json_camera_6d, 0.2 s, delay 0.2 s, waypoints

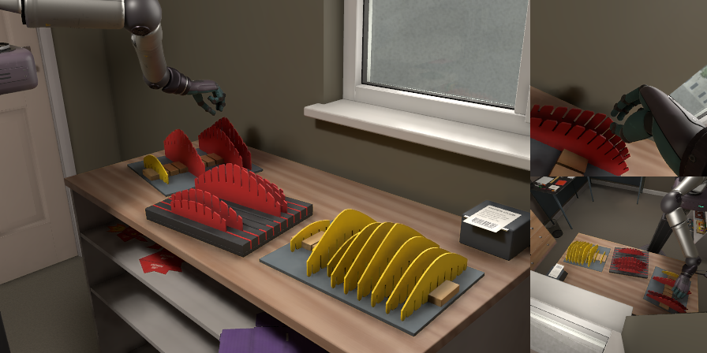R -158 -214 1780, 40 74 54, 74 -61 29, 9, tips 15 35 124, 24 59 125, 7 59 125, -10 41 65, -21 39 59. Base. Camera 632, -4 -93 -37
{"arm": {"position": [-0.158, -0.214, 1.780], "rotation": [-0.541, -0.287, 0.791, 0.741, -0.608, 0.286], "gripper": 0.009, "thumb": [0.015, 0.035, 0.124], "index": [0.024, 0.059, 0.125], "middle": [0.007, 0.059, 0.125], "ring": [-0.010, 0.041, 0.065], "little": [-0.021, 0.039, 0.059]}, "base": [0.000, 0.000, 0.000]}

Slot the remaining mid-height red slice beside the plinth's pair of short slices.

{"arm": {"position": [-0.157, -0.201, 1.791], "rotation": [-0.540, -0.287, 0.791, 0.739, -0.612, 0.282], "gripper": 0.008, "thumb": [0.015, 0.035, 0.124], "index": [0.024, 0.058, 0.125], "middle": [0.007, 0.058, 0.125], "ring": [-0.010, 0.041, 0.066], "little": [-0.021, 0.039, 0.059]}, "base": [0.000, 0.000, 0.000]}
